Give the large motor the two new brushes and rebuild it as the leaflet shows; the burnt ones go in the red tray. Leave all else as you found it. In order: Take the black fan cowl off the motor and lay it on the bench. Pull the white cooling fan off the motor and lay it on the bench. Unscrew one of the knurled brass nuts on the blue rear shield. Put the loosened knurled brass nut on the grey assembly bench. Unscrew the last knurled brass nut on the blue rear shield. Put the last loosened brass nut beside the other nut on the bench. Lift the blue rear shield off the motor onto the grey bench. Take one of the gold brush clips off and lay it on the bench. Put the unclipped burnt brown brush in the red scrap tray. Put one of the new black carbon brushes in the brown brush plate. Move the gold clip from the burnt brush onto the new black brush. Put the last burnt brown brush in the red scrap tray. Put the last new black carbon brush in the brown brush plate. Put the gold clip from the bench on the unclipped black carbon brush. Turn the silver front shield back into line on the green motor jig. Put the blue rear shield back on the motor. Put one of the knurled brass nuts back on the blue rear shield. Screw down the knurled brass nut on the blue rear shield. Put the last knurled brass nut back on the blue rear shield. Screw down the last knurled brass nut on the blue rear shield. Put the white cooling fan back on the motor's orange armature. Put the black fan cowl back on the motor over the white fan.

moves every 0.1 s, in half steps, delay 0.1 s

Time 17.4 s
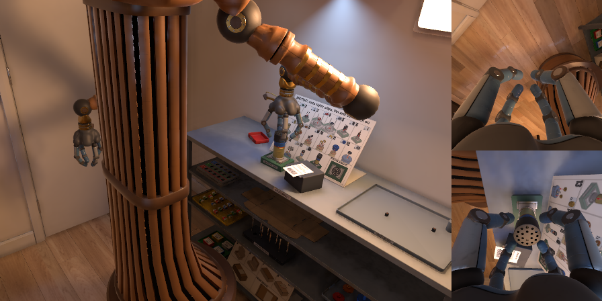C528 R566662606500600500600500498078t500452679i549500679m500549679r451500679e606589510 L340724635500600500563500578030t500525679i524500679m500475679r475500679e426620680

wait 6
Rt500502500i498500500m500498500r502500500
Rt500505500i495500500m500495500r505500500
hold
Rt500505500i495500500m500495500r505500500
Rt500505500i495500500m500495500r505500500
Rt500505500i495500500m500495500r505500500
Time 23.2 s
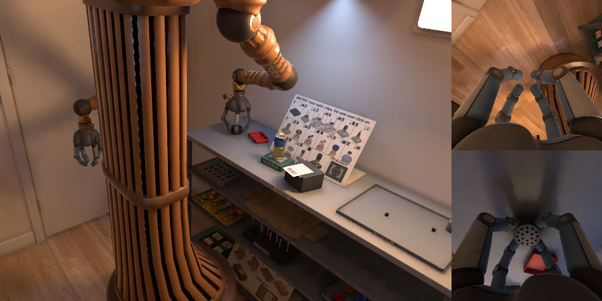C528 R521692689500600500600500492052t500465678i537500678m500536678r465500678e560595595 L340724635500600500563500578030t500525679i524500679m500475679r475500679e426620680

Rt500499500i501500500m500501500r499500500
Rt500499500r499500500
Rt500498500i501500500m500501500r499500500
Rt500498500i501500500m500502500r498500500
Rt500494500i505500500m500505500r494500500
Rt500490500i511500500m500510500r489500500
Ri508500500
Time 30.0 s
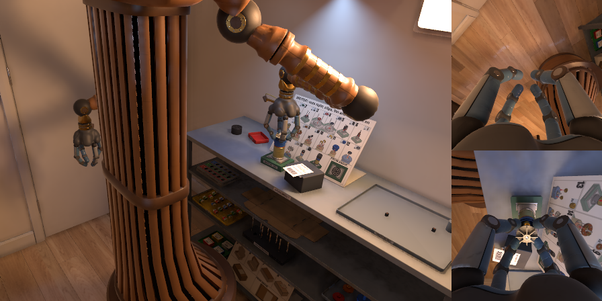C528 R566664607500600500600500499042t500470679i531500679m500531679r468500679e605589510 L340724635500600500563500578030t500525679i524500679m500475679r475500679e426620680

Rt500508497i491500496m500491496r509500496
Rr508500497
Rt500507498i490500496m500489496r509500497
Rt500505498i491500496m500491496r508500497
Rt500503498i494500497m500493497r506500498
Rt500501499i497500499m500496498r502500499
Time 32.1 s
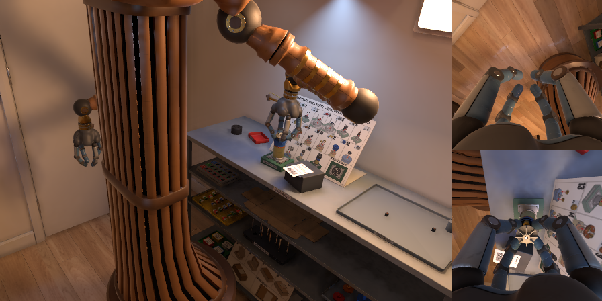C528 R567664607492600500600508499039t500471679i529500678m500530677r470500678e604590507 L340724635500600500563500578030t500525679i524500679m500475679r475500679e426620680

hold
Rt500505498i494500498r506500498
Ri495500498
Rr505500498
Rt500504498i496500498m500495499r504500498
Ri497500498m500496499
Rt500503499i498500499r503500499
Rm499497499
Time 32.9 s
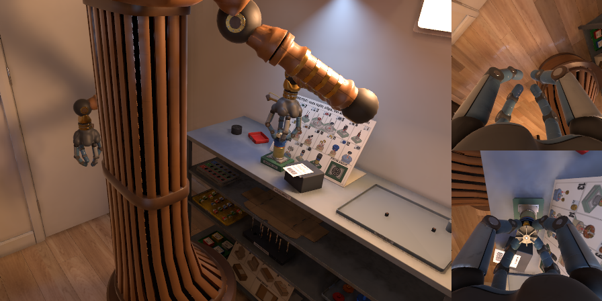C528 R567664607492600500600508499039t500472679i528501678m500530678r470500678e604590507 L340724635500600500563500578030t500525679i524500679m500475679r475500679e426620680

R496500498500500496500
R496500498499500486500r502500499
R494500497500500480500t500502499i498500499m499498500
R496498498500500478500t500501499i499500499r501500499
R498498498501500484500t500499500i501499500m500500501r499500500e506490523
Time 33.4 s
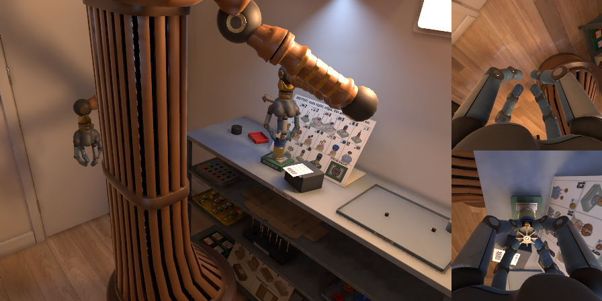C528 R566664607503600500600497499038t500473678i529501678m500530678r470501678e605590510 L340724635500600500563500578030t500525679i524500679m500475679r475500679e426620680

R500498498501500492500m500499500
Rt500502500i497500499m500494498r503500499
Rt500504499i494500498m500492496r506500498
hold
Rt500502499i497500499m500496498r504500499
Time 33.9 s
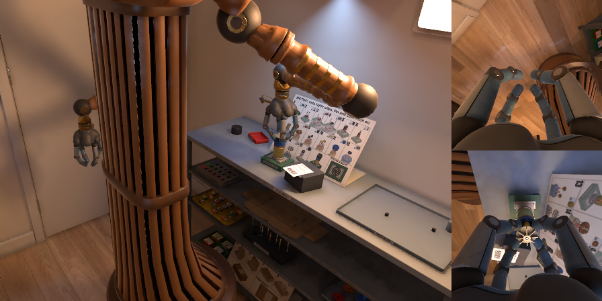C528 R566664607508600500600492499037t500473678i528500678m500529678r470500678e606589513 L340724635500600500563500578030t500525679i524500679m500475679r475500679e426620680

Rt500499501i502500501m500501500r498500501
R502500498499500506500
R504500496501500516500t500499500r499500500
R504500496500500522500
R504498496500500524500
R502496498500500518500t500502499i499500499m500498499
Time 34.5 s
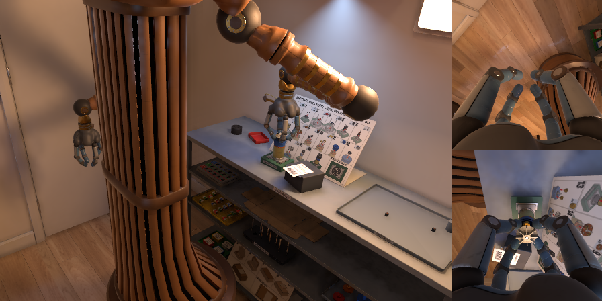C528 R566664606498600500600502499041t500471679i530500679m500531679r469500679e605590509 L340724635500600500563500578030t500525679i524500679m500475679r475500679e426620680

R500498498t500504498i495500498m500495498r504500498
Rt500506497i493500497m500493497r506499497
Rt500507497i493500497m500492497r507499497
Rt500508497i492500496m500490496r508500497
Rt500508497i491499496r509500496
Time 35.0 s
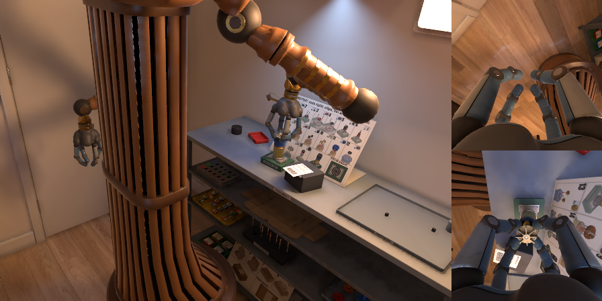C528 R567664607490600500600510499040t500471678i529500678m500530678r470500678e605590507 L340724635500600500563500578030t500525679i524500679m500475679r475500679e426620680

hold
R496500498t500507497i492499497r507500497
Rt500506497i494500497m500492497r506500497
Rt500505498i495500498m501493498r505500498
Rm500494498r504500498
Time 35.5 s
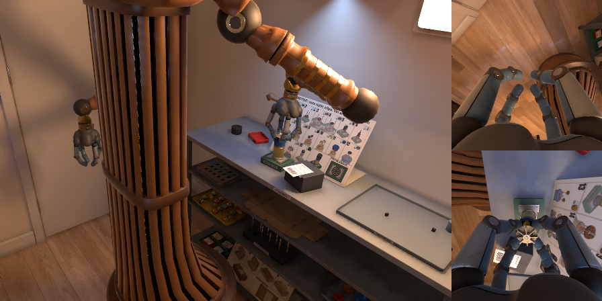C528 R566664607491600500600509499039t500472678i529500678m500530678r471500678e604590507 L340724635500600500563500578030t500525679i524500679m500475679r475500679e426620680

Rt500504498i496499498
Rm500495498r503500499
Ri497499499m500495499
Ri497500499
Ri496500498
hold
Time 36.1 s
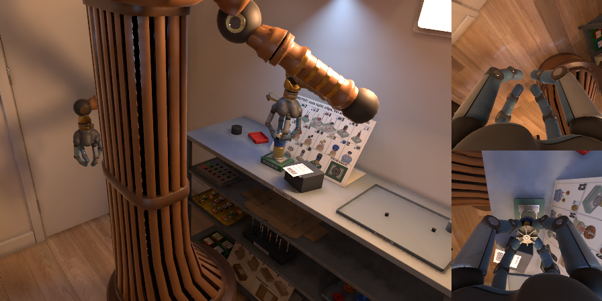C528 R566664607491600500600509499039t500472678i529500678m500530678r470501678e604590507 L340724635500600500563500578030t500525679i524500679m500475679r475500679e426620680

hold
Ri497500499r503499499
hold
R498500498500500500500
R496500498501500492500m501496499
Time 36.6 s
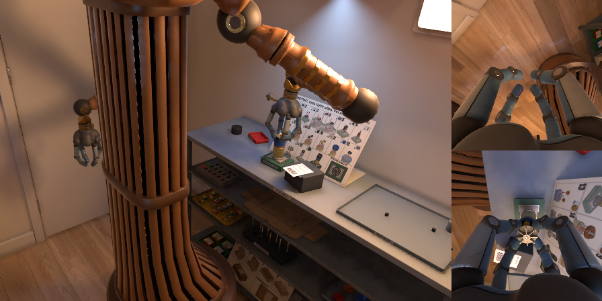C528 R566664607491600500600509499039t500472678i529500678m500530678r470500678e605590507 L340724635500600500563500578030t500525679i524500679m500475679r475500679e426620680

R494500497501500486500
R494500497499500484500t500503499i498500499r502500499
R496500498500500482500e506490525
R496498498502500482500i498499499
R498498498501500486500t500501500i500499500m500498499r500499500
